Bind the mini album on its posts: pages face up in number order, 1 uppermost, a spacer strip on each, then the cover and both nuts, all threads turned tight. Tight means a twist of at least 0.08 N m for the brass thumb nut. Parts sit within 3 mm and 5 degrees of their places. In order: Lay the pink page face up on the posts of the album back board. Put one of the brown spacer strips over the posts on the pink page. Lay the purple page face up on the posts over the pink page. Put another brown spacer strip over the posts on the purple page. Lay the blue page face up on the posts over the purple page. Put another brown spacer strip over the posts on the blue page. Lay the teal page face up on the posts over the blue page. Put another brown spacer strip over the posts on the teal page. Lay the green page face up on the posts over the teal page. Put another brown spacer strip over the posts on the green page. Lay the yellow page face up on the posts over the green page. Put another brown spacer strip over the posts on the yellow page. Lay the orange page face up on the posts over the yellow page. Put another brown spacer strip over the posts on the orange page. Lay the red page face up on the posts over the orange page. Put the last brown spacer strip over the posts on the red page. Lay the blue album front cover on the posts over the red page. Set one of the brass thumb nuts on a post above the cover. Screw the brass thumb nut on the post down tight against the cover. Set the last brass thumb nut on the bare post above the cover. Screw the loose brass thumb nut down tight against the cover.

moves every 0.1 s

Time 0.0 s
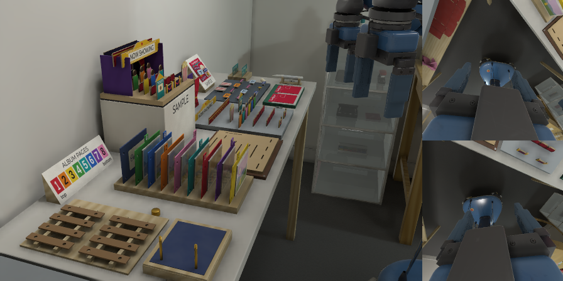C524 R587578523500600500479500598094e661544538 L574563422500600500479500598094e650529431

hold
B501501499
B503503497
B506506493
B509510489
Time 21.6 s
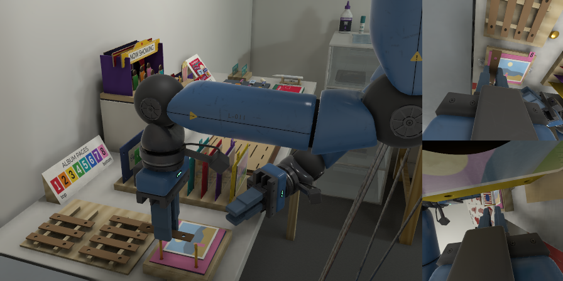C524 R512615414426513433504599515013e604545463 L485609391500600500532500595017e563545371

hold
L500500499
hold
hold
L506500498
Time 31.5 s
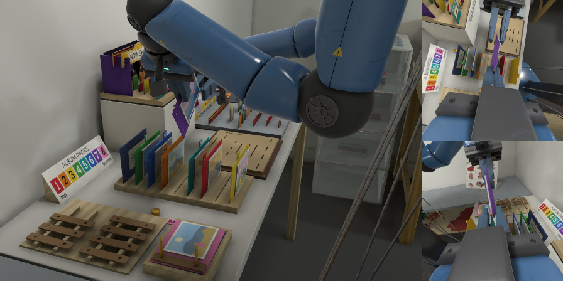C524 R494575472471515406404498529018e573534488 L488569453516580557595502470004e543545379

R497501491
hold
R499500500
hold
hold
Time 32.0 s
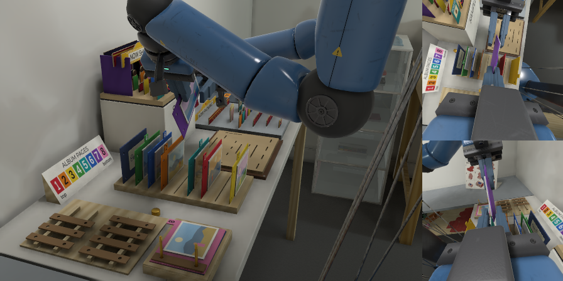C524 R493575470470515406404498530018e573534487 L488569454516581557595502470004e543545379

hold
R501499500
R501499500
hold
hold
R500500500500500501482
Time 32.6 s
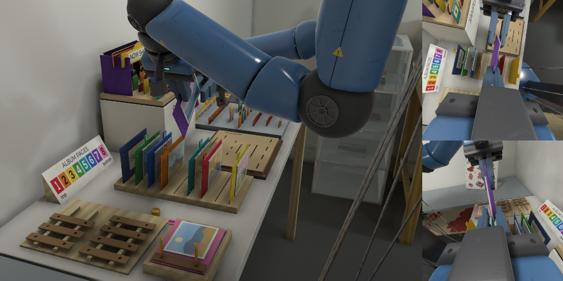C524 R494575470470515406405498530018e573535487 L488569453516581557595502470004e543545379

hold
R501499500500500500500
hold
hold
hold
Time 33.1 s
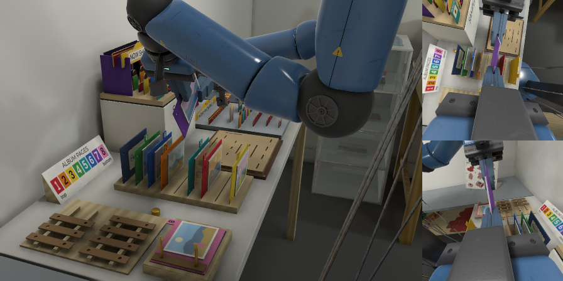C524 R494575470470515406405497530004e574535487 L489569453517580557595502470004e543545379

L499500500500499501514
hold
hold
hold
L500498499
L499492494
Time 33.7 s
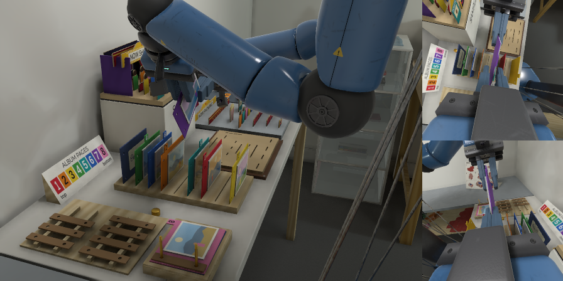C524 R494575470470515406405497530004e574535487 L488569453516581557595503470018e543545379

L497486487500499500507
L492488476498495499500
R500500499 L488495466496491497500
R502500494498501497500 L486507461495487497500
R505500489496503494500 L486518460494485497500
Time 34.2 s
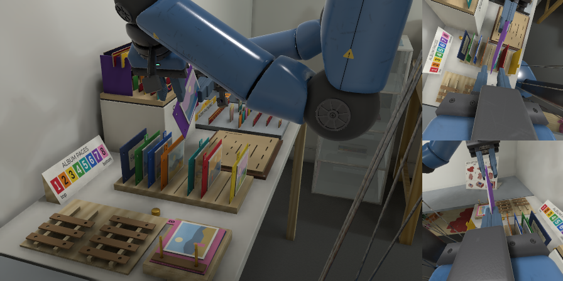C524 R494575469470514406405500530004e574535486 L483566439511583555599498483025e546546376

R509501482494505490500 L486523460493484496500
R513501476491506487500 L486523461493483496500
R514501474490507487500 L486522461493483496500
R513502473490507486500 L486522461492483496500
R513502474490507486500 L488521465492483497500
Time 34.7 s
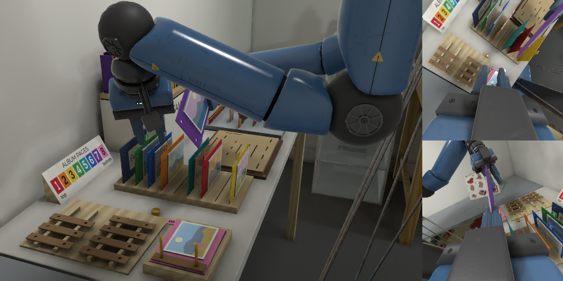C524 R500576457462508408412527539004e589542476 L476579417501589546598490516025e551546374

R513502474490507486500 L491519469492484497500
R513502474490508486500 L493516473492484497500
R513502474490508486500 L495514477493483496500
R513502475490507486500 L498512480493483496500
R513503475490507486500 L499510482493483497500
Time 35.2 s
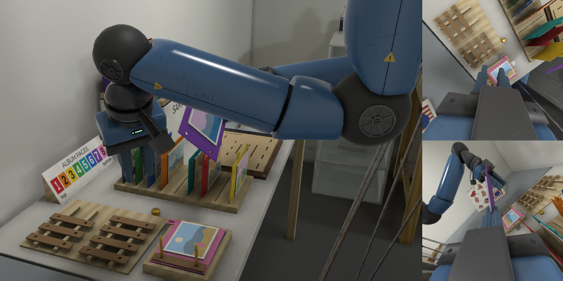C524 R508577442450504413430557543004e606546466 L472587402496594533587488548025e553546374

R513503475491507486500 L500509485493484497500
R512504475491507486500 L501508487493484496500
R510505476490507487500 L503507489493483496500
R509507476490507487500 L504506491492483496500
R507510476490507486500 L505506492492484496500
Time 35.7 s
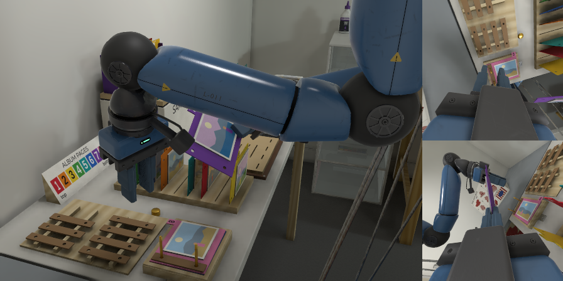C524 R514580428440504420455581538004e621545462 L473592395494598518566490574025e555546373

R505512477490507486500 L505505492493484497500
R502516479491507486500 L505505491493483497500
R498521480491507486500 L505505492493484496500
R492527481490507485500 L505505493494485496500
R487531483491507486500 L504504493495487497500
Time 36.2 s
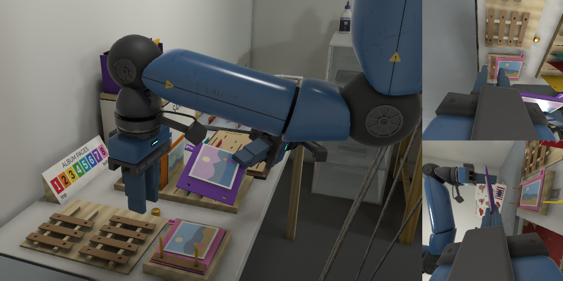C524 R514591416431508428484595525004e622545465 L476595391498600503540498592025e555546373

R486532485492506487500 L503503496497491498500
R487530486493506488500 L501501498498496499500
R491519491495504492500
R496509496498501496500 L501500500500500500500
hold
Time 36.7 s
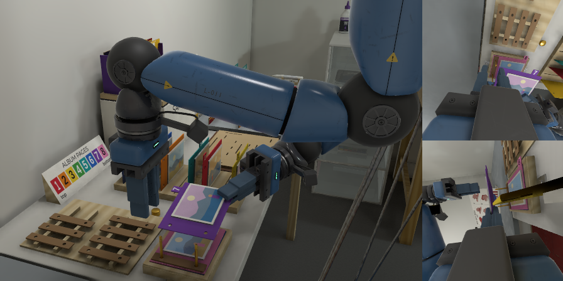C524 R508603410427513433504599515004e612546464 L477596389500600500531500595025e555546373

hold
hold
hold
hold
hold
R495500496499501500500 L492503506
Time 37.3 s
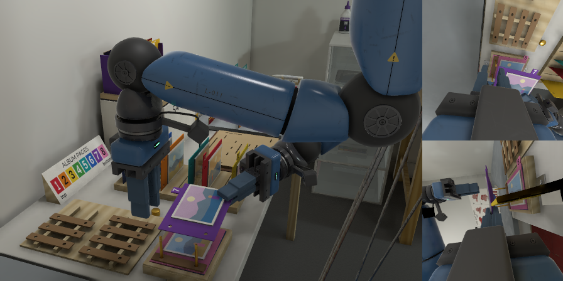C524 R508603410427513433504599515004e611546464 L477596390500600500532500595025e555546373

R491501492 L483507513
R491502492 L471511521
R494504494501500500500 L463515527
R496506497 L459516530
R499509500 L459516531
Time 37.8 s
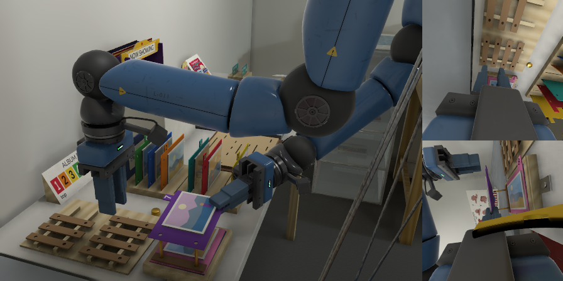C524 R504606407426513434504599515004e606546463 L458604403500600500532500595025e537545378

R500509501 L460515531
R501509500 L461515531
R501511500 L460516531
R500514500 L461517529
R500516500 L471520521
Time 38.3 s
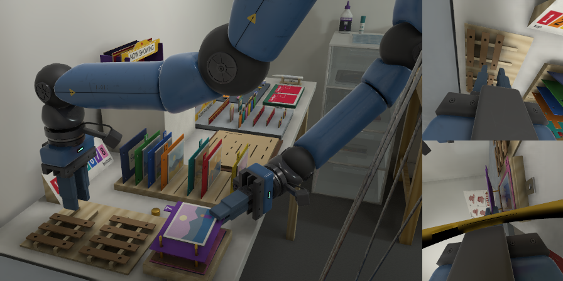C524 R504613407426513434503599515004e599545461 L437613419500600500532500595025e511535390

R500515499 L482523512
R500509499 L492521505
R500502500500500500500 L499517501
R501500500 L501515500
L501512500
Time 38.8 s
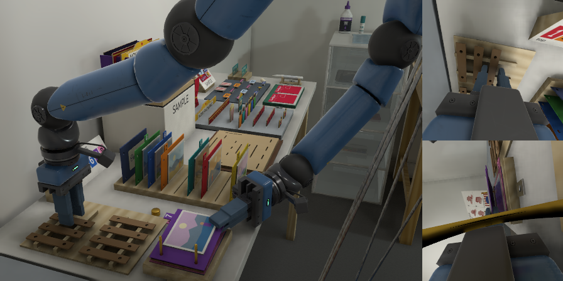C524 R504616407426513434504599515004e593544459 L434624421500600500532500595025e499527395

L500507500
hold
hold
hold
R501499500500500500510 L501499500500500500475
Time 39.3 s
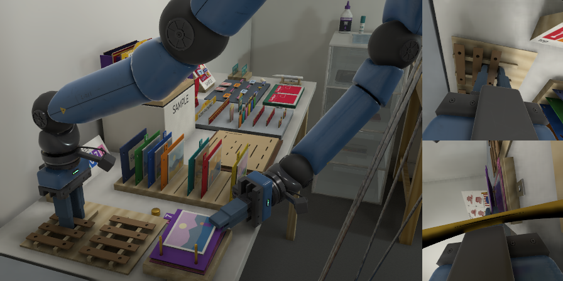C524 R504616407426513434504599515004e593544459 L434625421500600500532500595025e498525396

R501499500500500500509
hold
hold
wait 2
R500500500
hold
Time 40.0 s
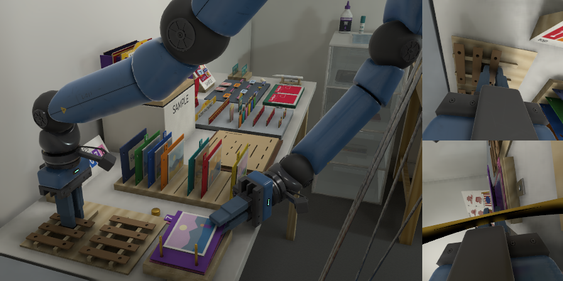C524 R504616407426513434504599515013e593544459 L434625421500600500532500595017e498526395

hold
hold
hold
R499500500
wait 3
R504499504 L500492500
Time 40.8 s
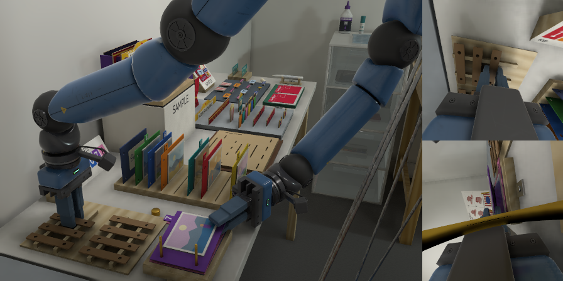C524 R504616407426513434504599515013e593544459 L434625421500600500532500595017e498526395

R509498507 L503484498
R512498509 L513483492
R513497510 L523483486
R513497510 L529483482
R511498510 L534483479
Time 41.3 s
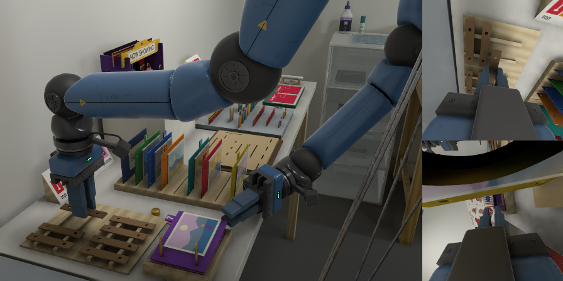C524 R510615413426513434504599515013e602545462 L444615415499600500532500595017e515537388

R508498507 L537484477
L539485476
L539488476
L540492475
L541497474
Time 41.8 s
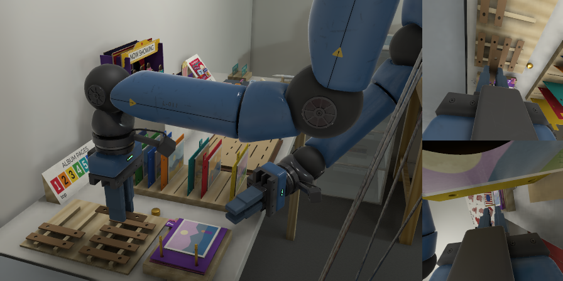C524 R512615414426513434504599515013e605546463 L466608402499600500532500595017e540545378

L541500475
L539501476
L536502478
L529502482
L516501490
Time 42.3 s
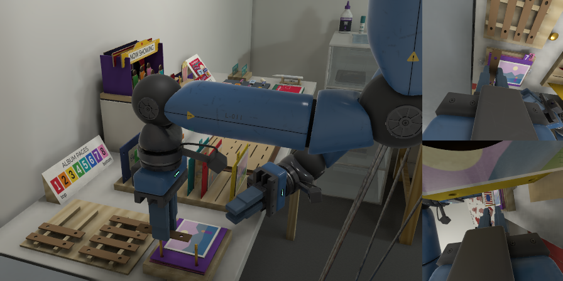C524 R512614414426513434504599515013e605546463 L485609391500600500532500595017e561545371

L507500496
hold
hold
hold
hold
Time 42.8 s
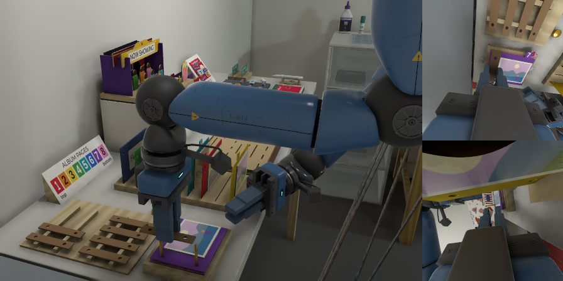C524 R512615414426513434504599515013e605546463 L486609390500600500532500595017e563545371

L506500497
L511501495
L511502496
L507502498
L504505499
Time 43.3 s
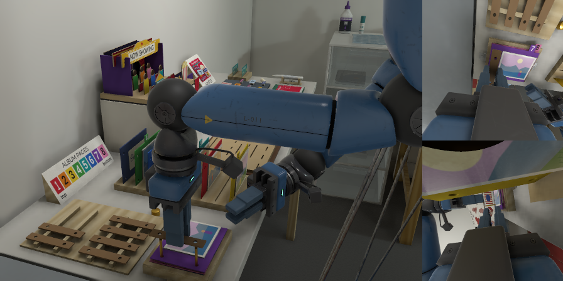C524 R512614414426513434504599515013e605546463 L490610389500600500532500595017e567544370

L501508500
L500509500
L499508500
hold
hold
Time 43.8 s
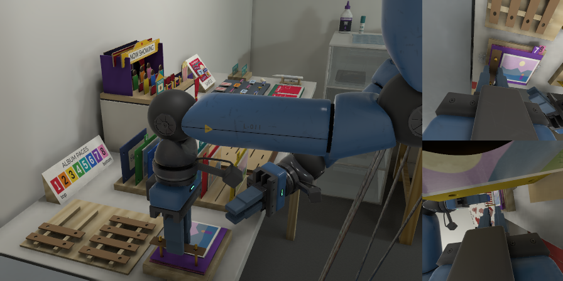C524 R512615414426513434504599515013e605546463 L490614389500600500532500595017e567544370

L501500500
hold
L500501500
L500506500
L500511500
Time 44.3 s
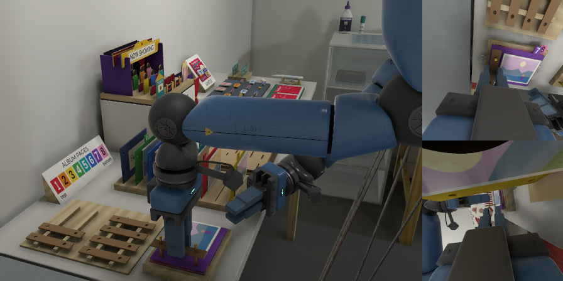C524 R512615414426513434504599515013e605546463 L490616389500600500532500595017e567544370

L500513500
L500512500500500500510
L500507500500500500509
hold
hold
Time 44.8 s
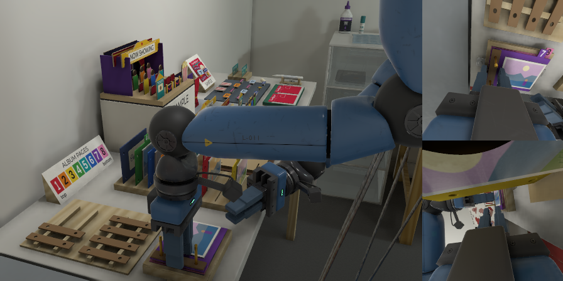C524 R512615414426513434504599515013e605546463 L490620389500600500532500595026e566544370

hold
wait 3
R502490502502499503505 L500491500500501500500
R504479505504497506500 L500480501500502500500
R508466507506496509500 L500468504500505500500
R509455509507494512500 L499462509500509500500
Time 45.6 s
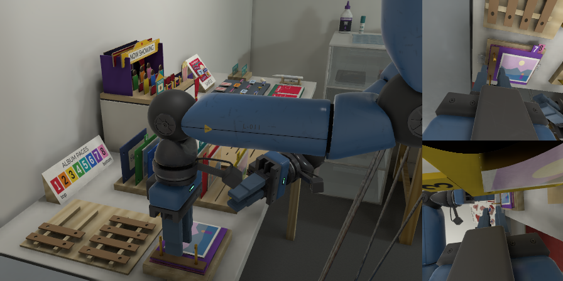C524 R513606416428511432495598520018e614546464 L490611389500600500535500594026e567544370

R509453512508493513500 L497471518500513501500
R506456515509493514500 L495484525500517501500
R502463518509493514500 L493491528499518500500
R499471521509493514500 L492492529500518500490
R497478524509493514500 L494492529500518500500
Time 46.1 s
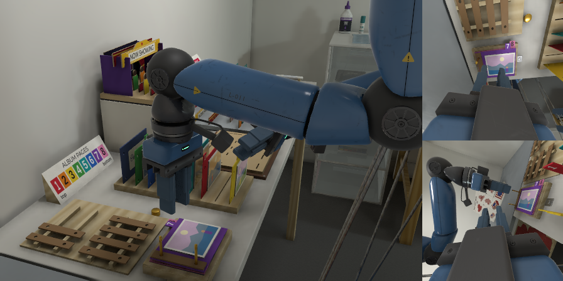C524 R516584425436505424467588534018e625545462 L487601403499600500562501578026e560545370

R495483526509493514500 L495492529500518500500
R493488528509493514500 L494492529500517501500
R491491530509493514500 L494491528500517501500
R491493531509493514500 L494492528500518500500
R490495531509493514500 L494493529500518500500
